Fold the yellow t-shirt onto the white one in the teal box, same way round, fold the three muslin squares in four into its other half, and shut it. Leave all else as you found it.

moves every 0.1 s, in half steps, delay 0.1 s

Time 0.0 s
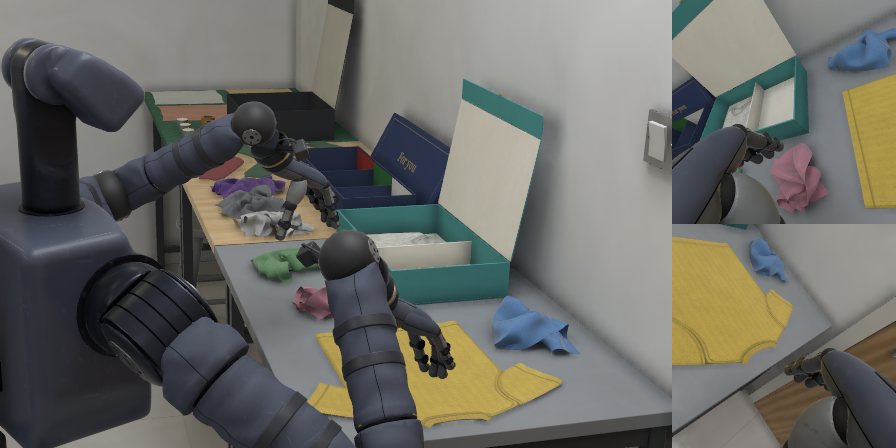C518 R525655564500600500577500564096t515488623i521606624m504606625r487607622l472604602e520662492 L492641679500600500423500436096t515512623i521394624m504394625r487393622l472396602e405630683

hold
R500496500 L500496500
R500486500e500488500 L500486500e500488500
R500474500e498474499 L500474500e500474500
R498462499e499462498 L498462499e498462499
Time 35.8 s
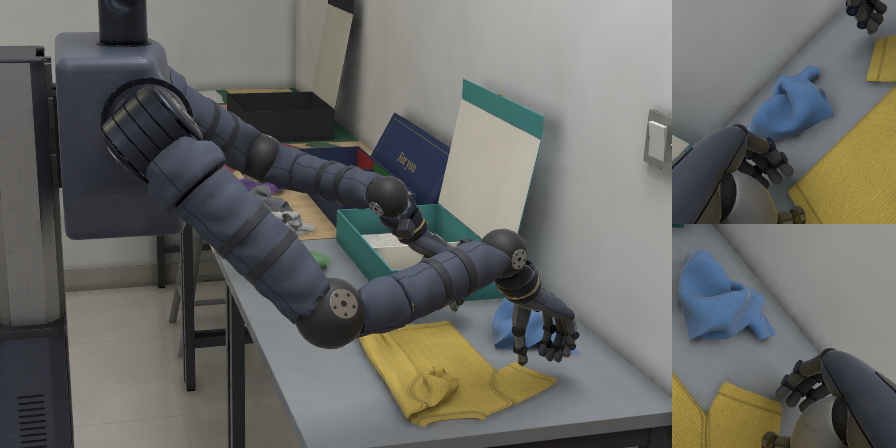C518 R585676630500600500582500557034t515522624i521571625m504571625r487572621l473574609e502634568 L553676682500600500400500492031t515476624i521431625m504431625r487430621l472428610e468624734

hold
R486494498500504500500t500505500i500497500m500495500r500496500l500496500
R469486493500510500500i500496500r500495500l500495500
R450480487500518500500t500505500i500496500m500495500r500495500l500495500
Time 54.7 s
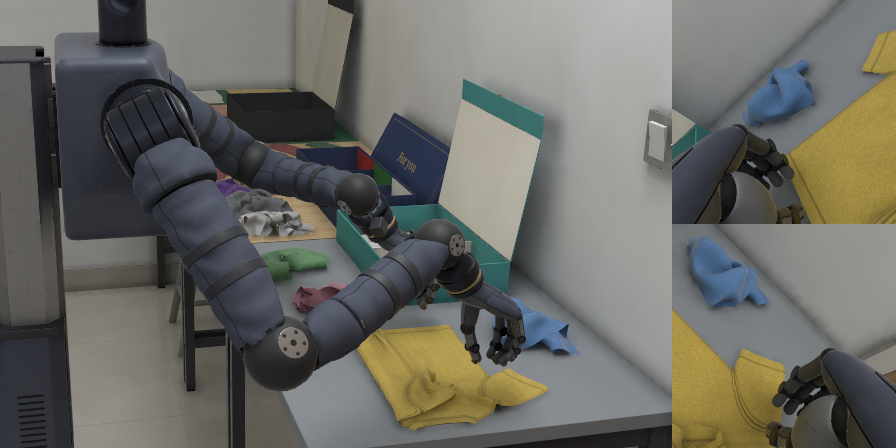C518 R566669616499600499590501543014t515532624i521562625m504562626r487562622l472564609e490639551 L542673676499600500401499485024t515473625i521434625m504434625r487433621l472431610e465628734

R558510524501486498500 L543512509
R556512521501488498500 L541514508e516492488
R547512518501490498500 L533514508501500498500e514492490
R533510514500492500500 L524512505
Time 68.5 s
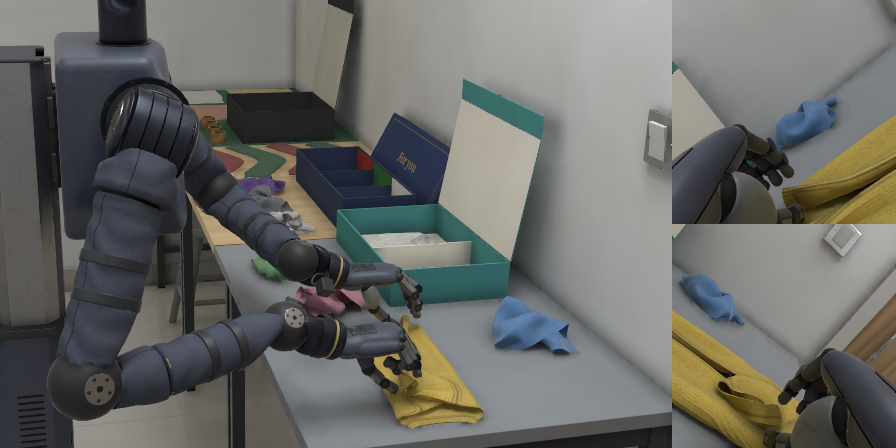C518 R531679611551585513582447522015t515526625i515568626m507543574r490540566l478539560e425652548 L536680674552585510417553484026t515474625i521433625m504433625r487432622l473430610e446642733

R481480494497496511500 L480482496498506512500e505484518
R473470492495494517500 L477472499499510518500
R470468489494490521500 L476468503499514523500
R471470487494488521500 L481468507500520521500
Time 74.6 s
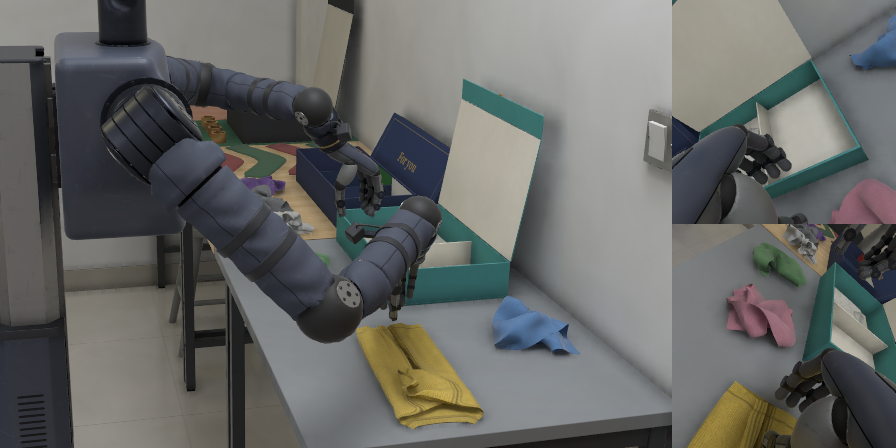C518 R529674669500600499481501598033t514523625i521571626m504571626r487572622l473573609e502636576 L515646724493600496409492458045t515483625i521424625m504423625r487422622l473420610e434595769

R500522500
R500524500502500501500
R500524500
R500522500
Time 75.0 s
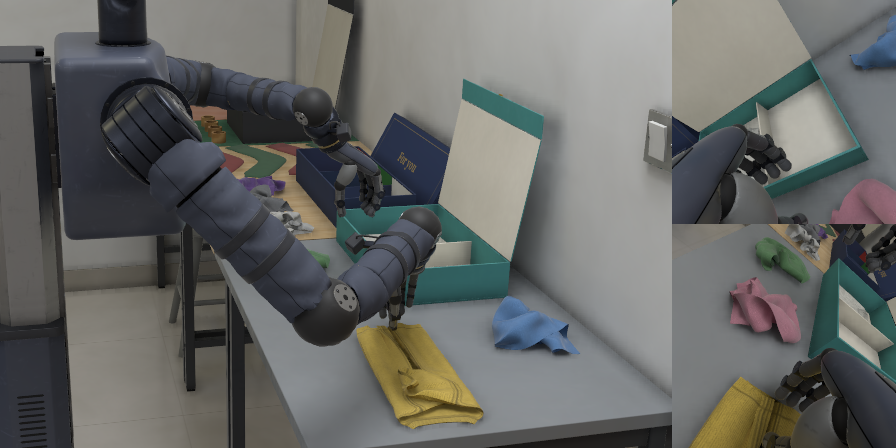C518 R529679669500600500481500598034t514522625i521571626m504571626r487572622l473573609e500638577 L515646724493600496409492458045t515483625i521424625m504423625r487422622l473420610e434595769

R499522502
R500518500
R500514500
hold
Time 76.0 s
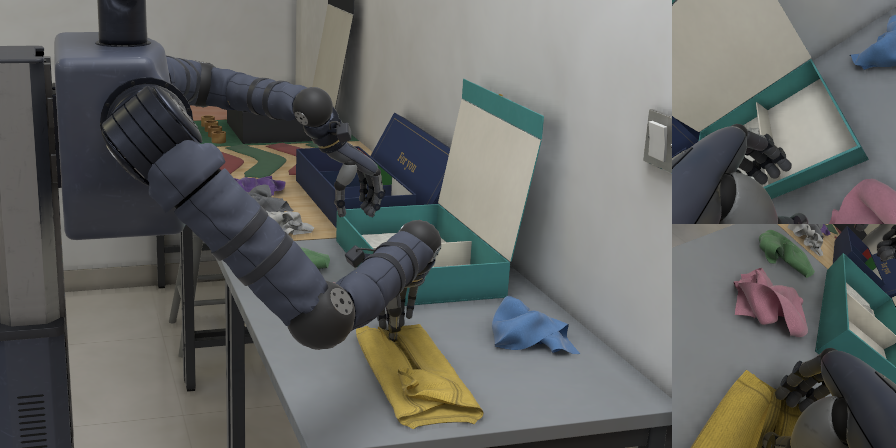C518 R529684669500600500481500598034t514522625i521571626m504571626r487572622l473573609e499639577 L515646724493600496409492458045t515483625i521424625m504423625r487422622l473420610e434595769

hold
R501504498
hold
R500504500
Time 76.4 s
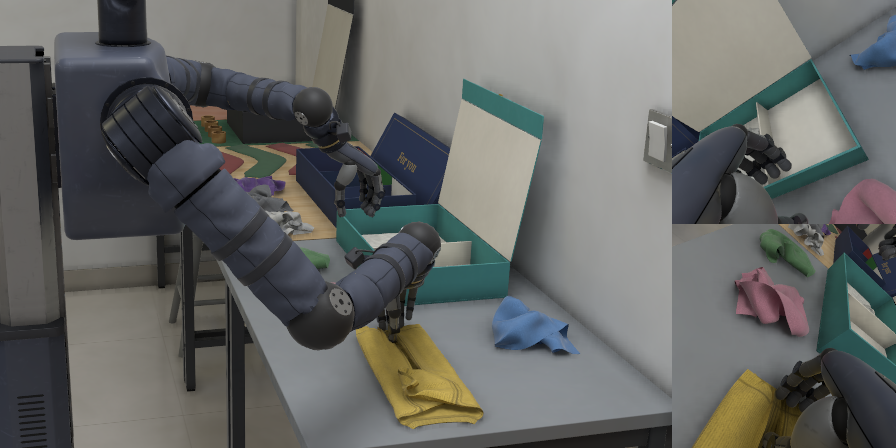C518 R529684669500600500481500598034t514522625i521571626m504571626r487572622l473573609e499639577 L514646724493600496409492458045t515483625i521424625m504423625r487422622l473420610e434595769

hold
R501504498t501505499i500497499m500498499r500493500l500493500
R501504496t501514497i500493498m500496499
R502504494t502521495i500489498m500495499l500495500
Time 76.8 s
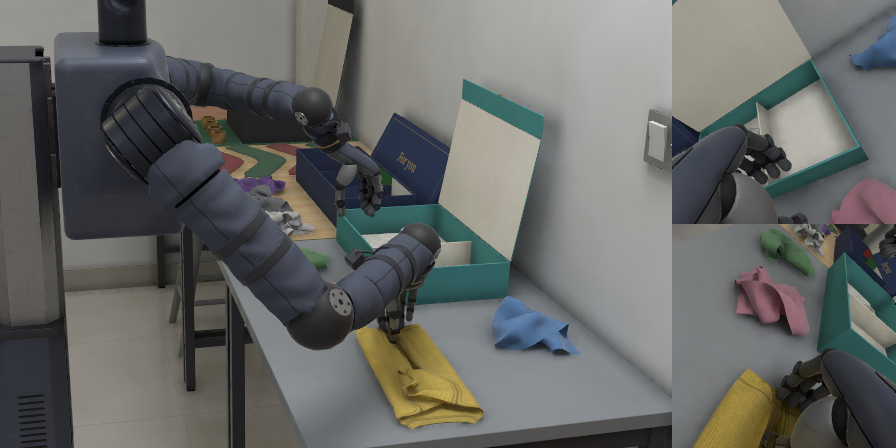C518 R529685669500600500481500598026t515527624i521568625m504569625r487567622l472568609e499639577 L514646724493600496409492458045t515483625i521424625m504423625r487422622l473420610e434595769

R500504494t502519494i500490498m500495499
R500504494t501513496i500493498m500495499r500498500l500498500
R502504494i500495499m500496499r500497500l500497500
R502504494t500504499m500496500r500496500l500497500
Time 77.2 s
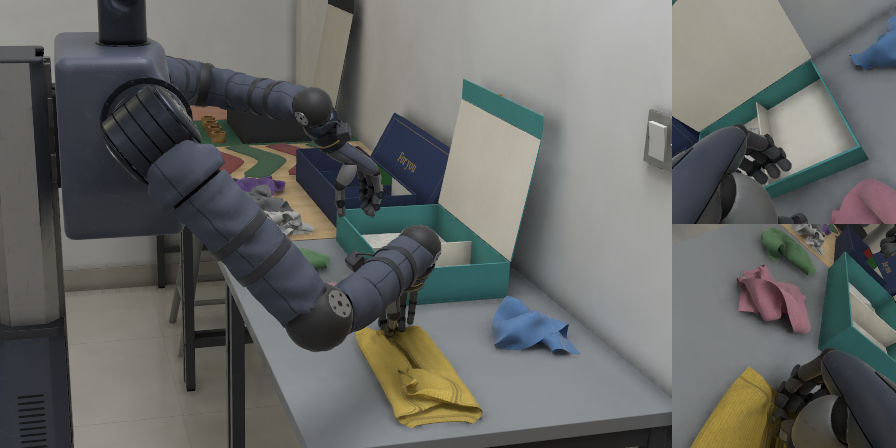C518 R529685668500600500481500598002t517545619i521559623m504564623r487563622l472565609e498639576 L514646724493600496409492458045t515483625i521424625m504423625r487422622l473420610e434595769

R502504494t500504499i500495499l500497500
R500504492t500505498i500494498m500497500r500497500l500497500
R500506492t500506498i500493498m500497500l500497500
R502506492r500498500
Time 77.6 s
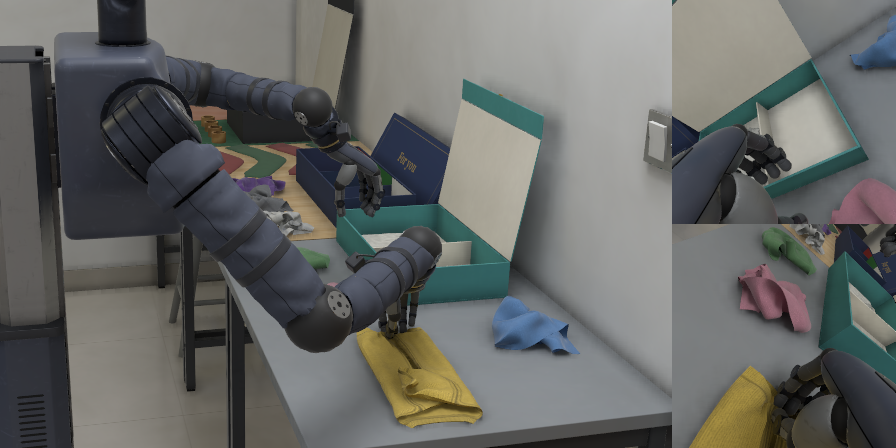C518 R529685667500600501481499598000t517545620i521559624m504560623r487560622l472561609e498639575 L514646724493600496409492458045t515483625i521424625m504423625r487422622l473420610e434595769

R502506492t500506498
Rt500507498i499492498m500498500r500498500l500499500
Rl500499500
R499508496t500508497m500498500l500498500
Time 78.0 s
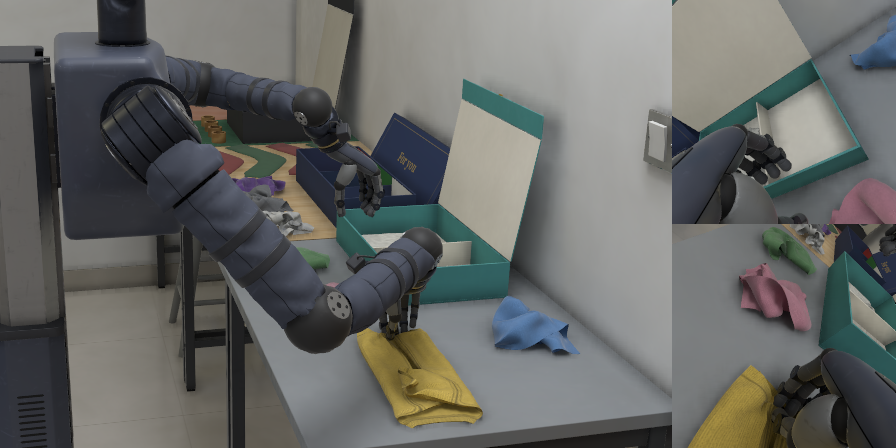C518 R530685667500600501481499598000t516545620i521559624m504558623r488557622l472559609e498639575 L514646724493600496409492458045t515483625i521424625m504423625r487422622l473420610e434595769

Ri499491497m500498500r500499500
Ri500490497r500499500
Rt501509497i500490497r500499500
Rm500499500r500499500l500499500
Ri499490497m500498500r500499500
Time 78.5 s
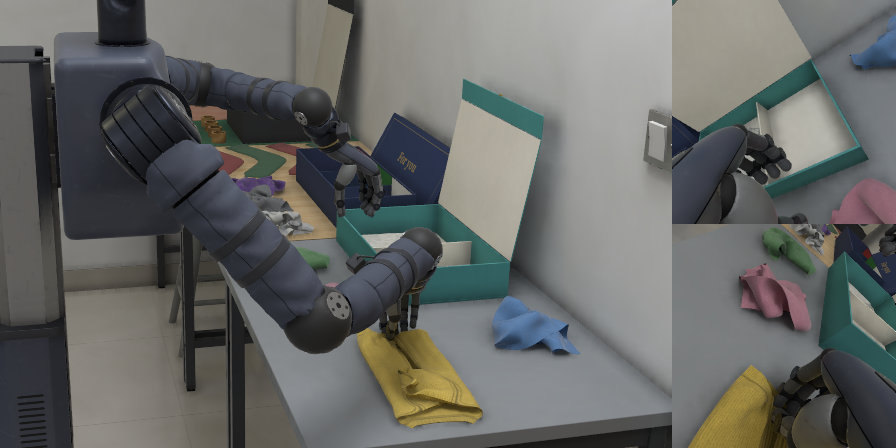C518 R530685666500600501481499598000t516545621i521559625m504556623r488555622l472557609e498639575 L514646724493600496409492458045t515483625i521424625m504423625r487422622l473420610e434595769

Rt501510496i499489497r500499500l500499500
Rr500499500l501499500
Ri500488496m500498500r500499500l501498500
R501504496t501511495r500498500
R502494492499500502500l500499500
R501480490502500501500i499488496
R502464488506500502500m500499500
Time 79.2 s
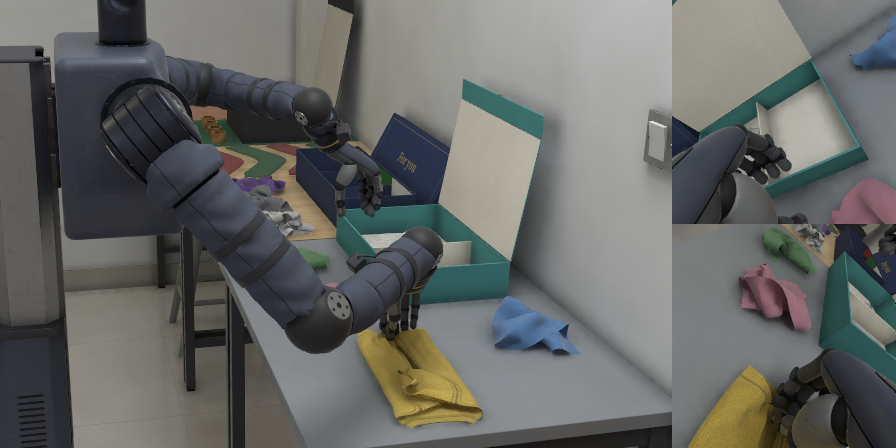C518 R530684665499600501481499598000t517545621i522559625m504554623r488553622l473555609e498639573 L515646724493600496409492458045t515483625i521424625m504423625r487422622l473420610e434595769

R503456484506500502500l500499500
R504456480506500502500t501511496
R504458478506500502500
R505460476508500502500i499487496m500499500r500499500
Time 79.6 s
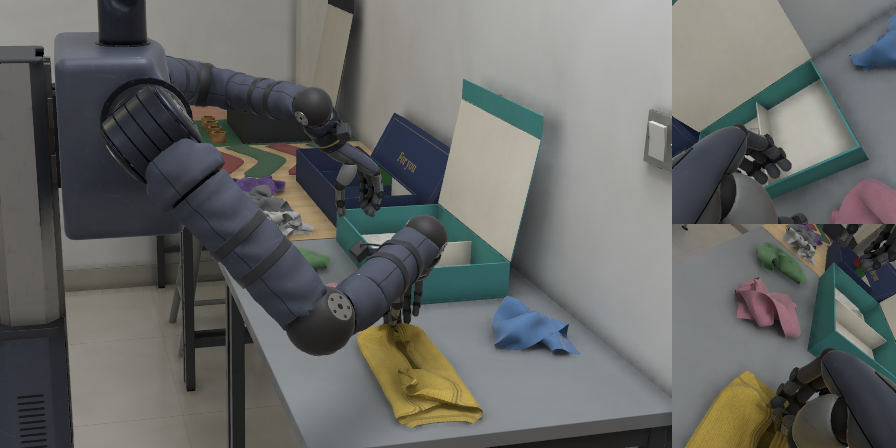C518 R530675662499600505481495598000t516546621i521559626m504554623r488553622l473555609e499637568 L515646724493600496409492458045t515483625i521424625m504423625r487422622l473420610e434595769

R506460475508500502500t501511495i499486495l500499500
R505462470508500502500m500498499r500499500
R505468470506500502500t502512495r500499500
R503476476506500502500
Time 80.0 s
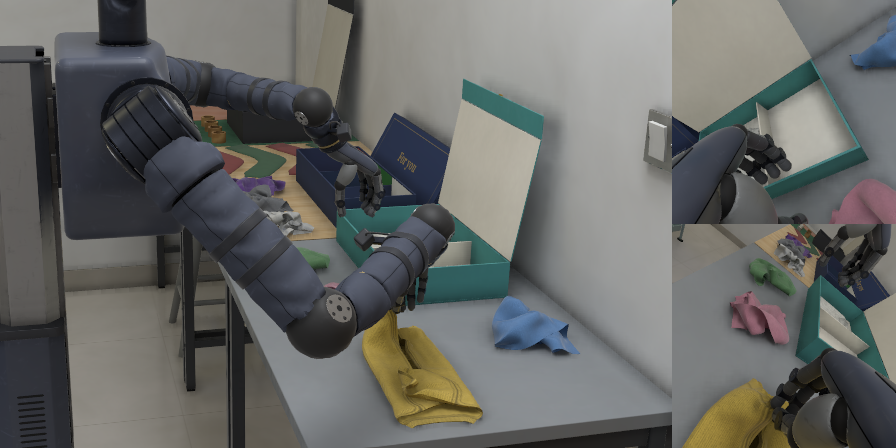C518 R531667656497599511482489598000t516547621i522559626m504553623r488552622l472554609e499636562 L515646724493600496409492458045t515483625i521424625m504423625r487422622l473420610e434595769

R502486486
R500494494
hold
R500500500
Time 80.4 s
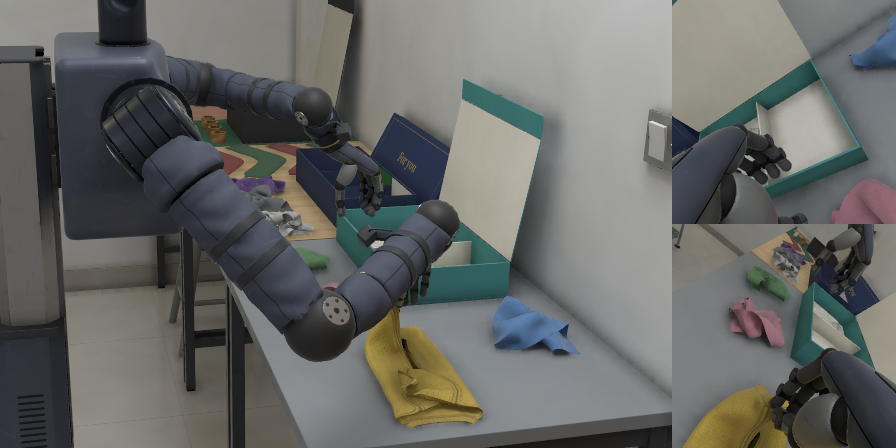C518 R532664654497599513482487597000t516547621i522559626m504553623r488551622l472554609e499635560 L515646724493600496409492458045t515483625i521424625m504423625r487422622l473420610e434595769

hold
hold
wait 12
R500506506498500499500
R498514514496500499500
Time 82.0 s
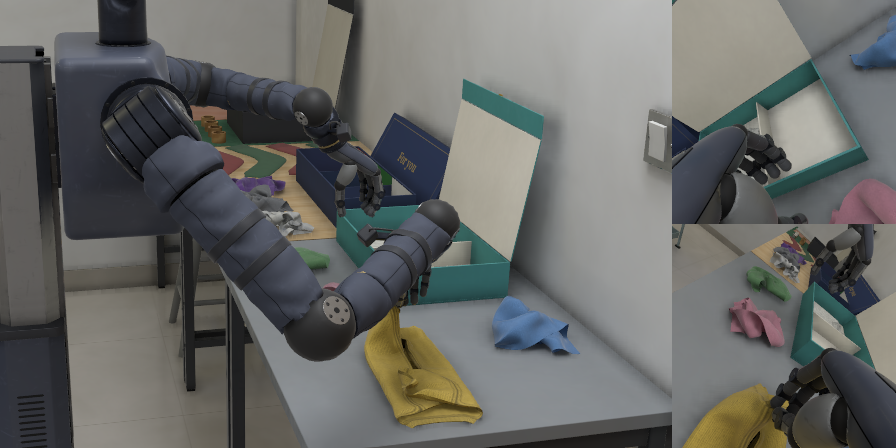C518 R532665654497599512482487597000t516547621i522559626m504553623r488551622l472554609e499635561 L515646724493600496409492458045t515483625i521424625m504423625r487422622l473420610e434595769

R497522524494500498500
R497526530494500498500
R496530532492500498500
R495530532493500496500
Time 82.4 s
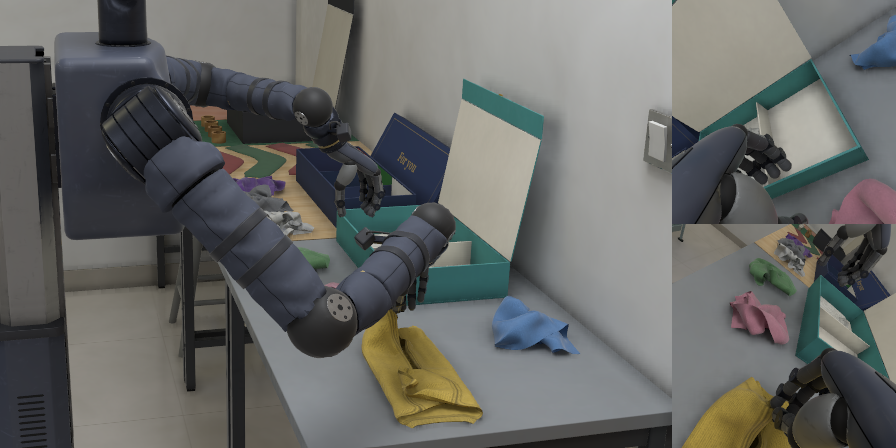C518 R531671660498600507481492598000t516547621i522559626m504553623r488551622l472554609e500636567 L515646724493600496409492458045t515483625i521424625m504423625r487422622l473420610e434595769

R495530532493500496500
R495532530492500498500
R495532530494500498500
R495530530494500498500
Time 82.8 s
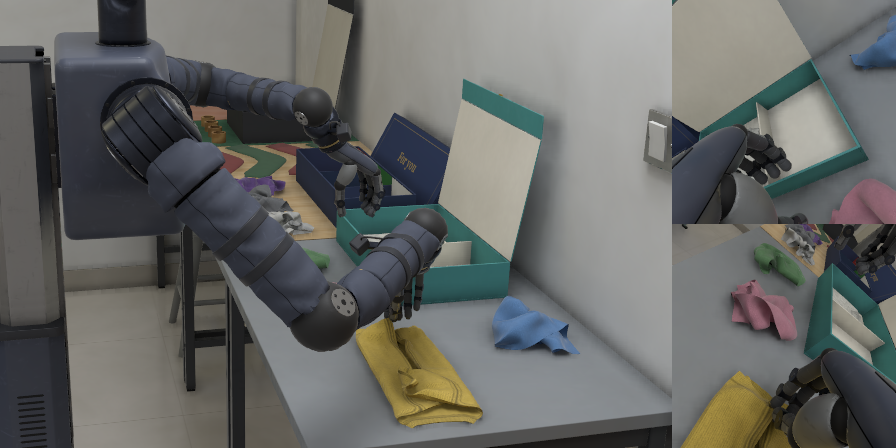C518 R530677666500600502481498598000t516547621i522559626m504553623r488551622l472554609e500637574 L515646724493600496409492458045t515483625i521424625m504423625r487422622l473420610e434595769

R495526524
R497518516498500499500
R498510508
hold
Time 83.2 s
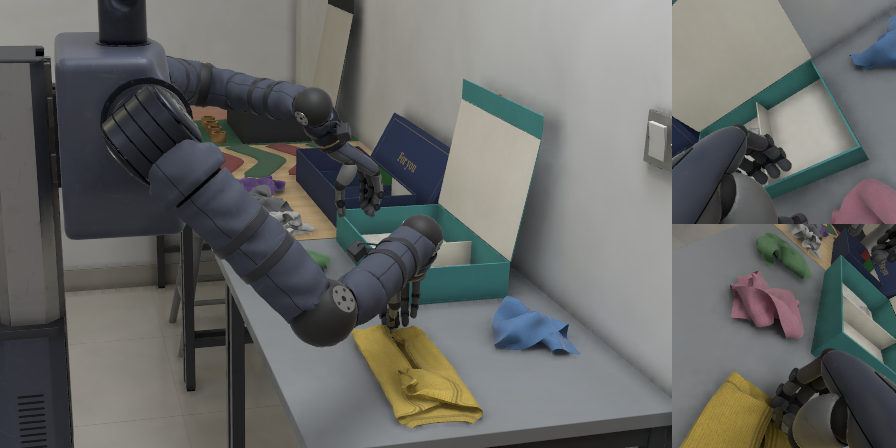C518 R530681670500600500481500598000t515547621i522559626m504553623r488551622l472554609e500638578 L515646724493600496409492458045t515483625i521424625m504423625r487422622l473420610e434595769

hold
Ri498486495
hold
hold
Rt502508496i499489495m501500500r500502500l500501500
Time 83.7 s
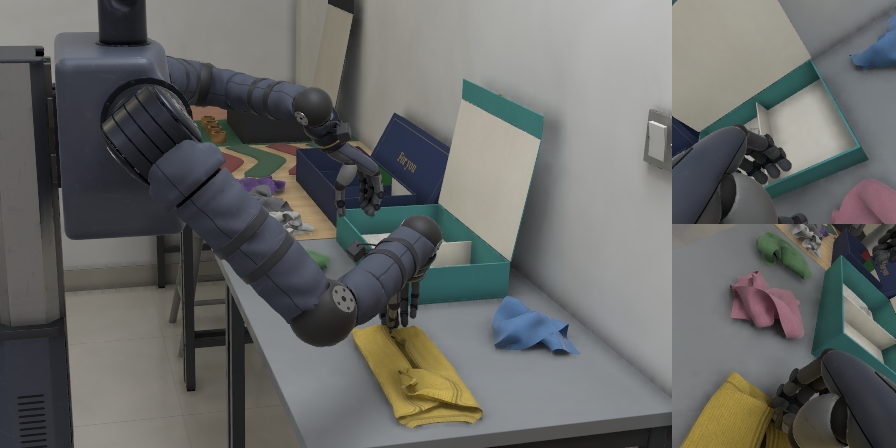C518 R529682670500600500481500598000t515547621i521559626m504553623r488552622l472554609e500638578 L515646724493600496409492458045t515483625i521424625m504423625r487422622l473420610e434595769

R499498502t501495501i500498498m500507502r500508501l499507501
R499498504t501482503i500507499m500511502r500511500l499511500
R498498506t500479503i500510500m500511501r500514500l500511500
R499498504m500509501
R499496504r500506500l501507500
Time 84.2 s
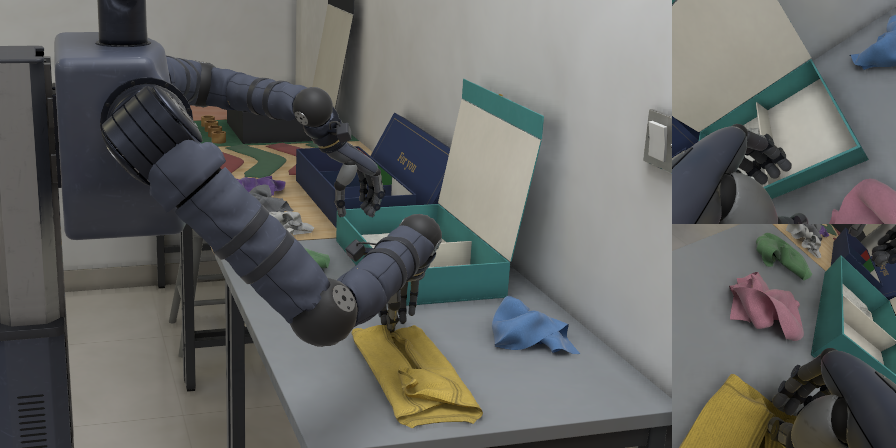C518 R529681671500600500481500598021t515529624i521566625m504564625r488565622l472565610e500638578 L515646724493600496409492458045t515483625i521424625m504423625r487422622l473420610e434595769

R499496504
R498496506m500501500
hold
hold
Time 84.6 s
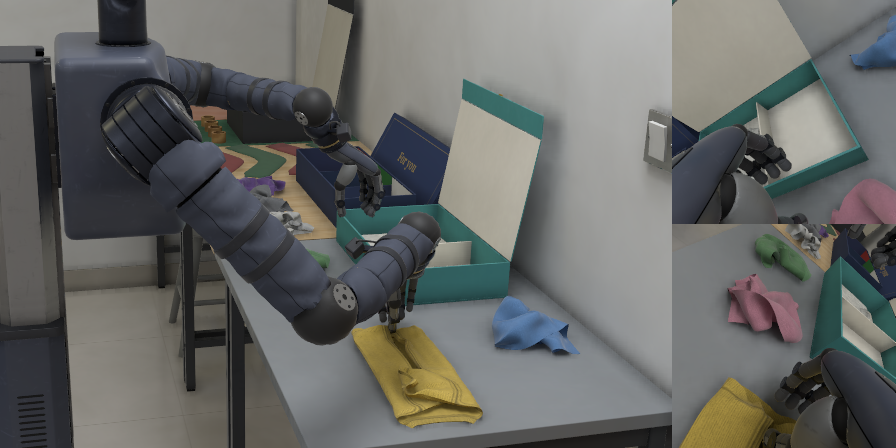C518 R529681672500600500481500598028t515525624i521568625m504568625r488569622l473571609e500638579 L515646724493600496409492458045t515483625i521424625m504423625r487422622l473420610e434595769

Lt500498500r500501500l500499500
R500496500 L497500495500506500500t500493500i500505500m500504500r500505500l500507500
R502494501 L494504492500514500500t500494500l500509500
R504488501 L489508488501524498500t500495500i500504500m500504500r500505500l500503500
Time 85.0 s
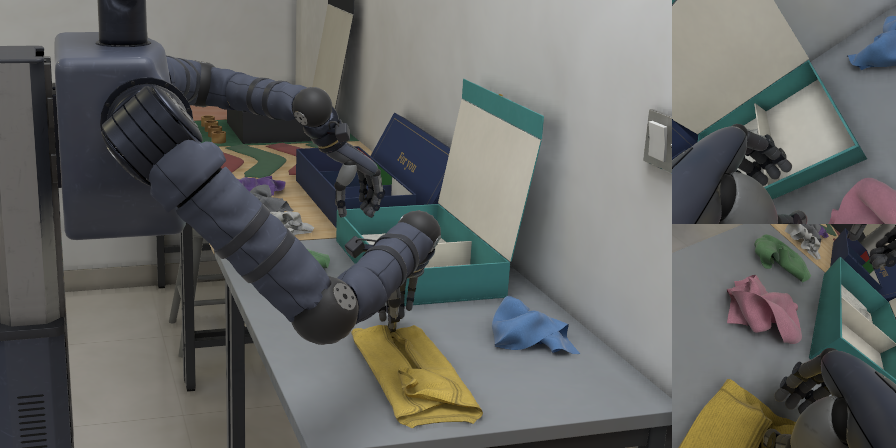C518 R529680672500600500481500598028t515525624i521568625m504568625r488569622l473571609e500638579 L514646723493600497408492463036t515478625i521427625m504426625r487426622l473426610e434595769

R504486501 L488510486501530498500t500497500i500504500m500504500r500505500l500503500
R504484501 L488510484501532498500m500504500
R504486501 L489510482499532498500t500498499i500501500m500500501
R506486502 L489510480499532496500t501491498i500504499m500501500
